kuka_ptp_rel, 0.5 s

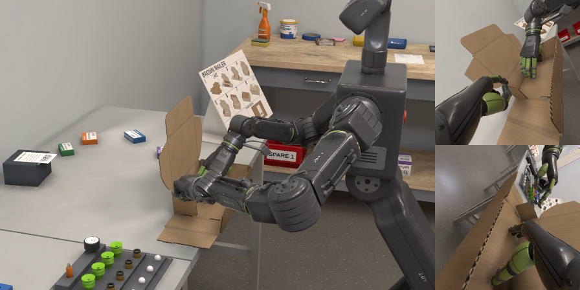R joints 33 27 -47 106 48 -65 -38, 462 -32 863, 36 -3 -93, 11 99 1, 96, tips 15 -13 123, 21 108 123, 4 106 125, -13 107 122, -28 105 102. L joints 46 71 -68 113 100 -18 -34, 454 193 925, 27 -33 -91, -56 72 -42, 0, tips 33 -78 94, 29 -110 121, 5 -40 64, -10 -38 59, -22 -37 54. Torso joints 450. Base. Camera -28 1659 1704, 25 -90 -36, -96 -27 1

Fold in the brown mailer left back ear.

R: GRIP(89.2)
L: PTP_REL {A1 -6.35, A2 -6.36, A3 7.43, A4 -9.57, A5 16.66, A6 -7.48, A7 -23.49}
